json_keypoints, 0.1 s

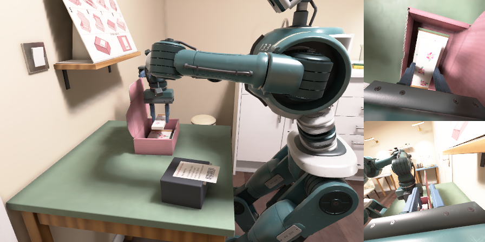R 575 -146 1029, -13 99 -1, 99 13 3, 29. L 483 -39 876, -1 1 -100, 99 13 -1, 44. Base. Camera 186 785 1217, 23 -90 -37, -97 -24 -2
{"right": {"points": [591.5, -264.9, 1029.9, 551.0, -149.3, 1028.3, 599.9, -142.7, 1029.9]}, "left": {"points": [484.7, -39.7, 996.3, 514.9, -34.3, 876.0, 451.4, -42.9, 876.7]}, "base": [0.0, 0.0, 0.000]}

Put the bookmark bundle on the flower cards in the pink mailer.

{"right": {"points": [591.5, -264.9, 1029.8, 551.0, -149.3, 1028.3, 599.9, -142.7, 1029.8]}, "left": {"points": [489.2, -27.2, 978.6, 516.5, -22.1, 858.3, 458.8, -29.9, 859.0]}}
